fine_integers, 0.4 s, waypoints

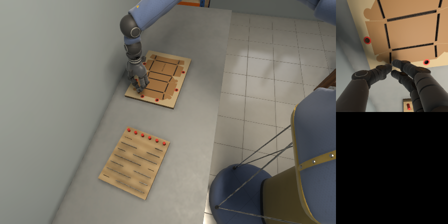R 833 -339 71, 4 12 -99, -95 31 -1, 0, tips 0 -11 176, 15 9 178, -15 8 178. Base. Camera 495 257 904, 14 -48 -86, -97 -22 -4
83265,-33851,7083,-17777,24622,1032,0,0,-1129,17617,1517,923,17753,-1517,805,17771,0,0,0

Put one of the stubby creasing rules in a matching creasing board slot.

83414,-35076,6746,-18533,24085,1102,0,0,-265,17229,1517,393,17525,-1517,150,17522,-4,-5,-5
